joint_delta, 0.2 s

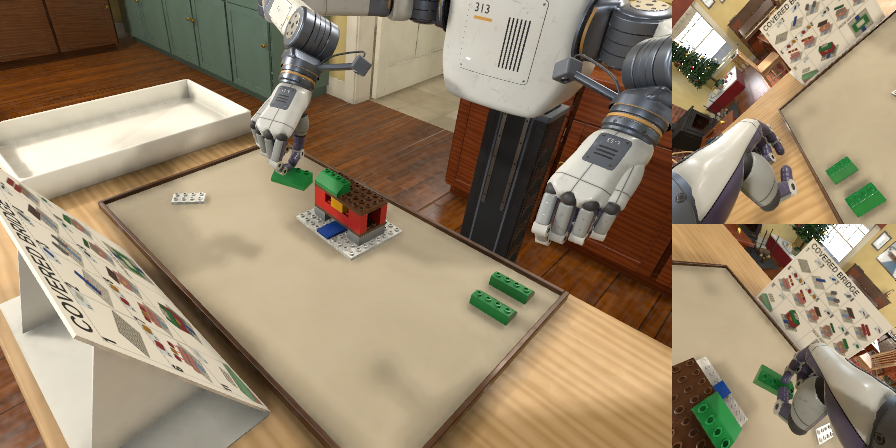R joints 92 36 -93 100 62 -64 54, 609 -87 135, 0 0 -100, 95 30 0, 0, tips 17 35 106, 19 55 108, 6 45 63, -10 43 56, -22 42 51. L joints 82 75 -72 118 69 -71 41, 523 326 182, 0 0 -100, -100 7 0, 8, tips 18 -31 107, 18 -64 108, 6 -44 74, -10 -40 66, -22 -39 60. Torso joints 650. Base. Camera 1034 448 519, -58 -57 -59, -71 70 3

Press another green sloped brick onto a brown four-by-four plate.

R509430501559444372712501t501504498i501496498m500500500r500500500l501500500 L499501500500499501500499t500500500i500500500m500500500r500500500l500500500 B500500500
